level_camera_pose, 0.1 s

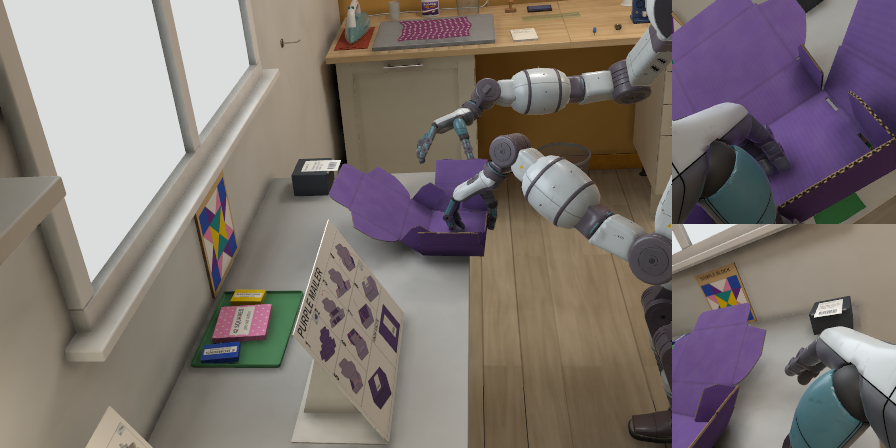R 216 1024 2208, -15 65 -75, -99 -7 13, 119, tips 21 -14 152, 30 130 154, 6 130 155. L 254 1095 1904, 8 100 -1, 97 -8 -22, 62, tips 22 -17 154, 30 -96 154, 6 -102 154. Base. Camera 1941, -6 48 87, 99 11 0
R554756802485565425401493513119t500500500i500500500m500500500 L564774726508600499597492478062t500500500i500500500m500500500 B500500500

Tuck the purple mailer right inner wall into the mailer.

R544759801483551416403505523119 L564776726512599498597488478063t500498500i500499501m500497501
